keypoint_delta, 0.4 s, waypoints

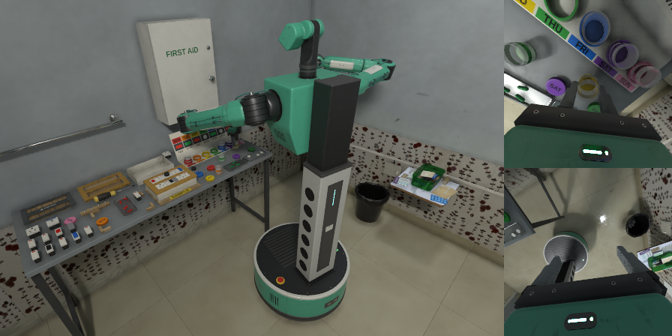R 367 530 1670, 0 100 0, 87 0 49, 110. L -133 787 1579, 1 100 0, 35 0 93, 40. Base. Camera 1605, -2 53 85, 100 3 0

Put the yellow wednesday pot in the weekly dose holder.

R499500499501499501501499501 L355479456499501495502501504 B500500500
